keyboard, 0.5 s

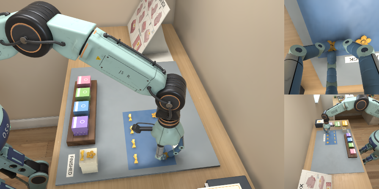R 79 648 460, 1 100 0, 52 0 85, 11, tips 0 -12 145, 13 7 145, -12 7 146. Base. Camera 673, 1 66 75, 100 -1 0

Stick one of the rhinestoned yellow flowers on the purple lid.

> a36 r24 w11 e7 x11
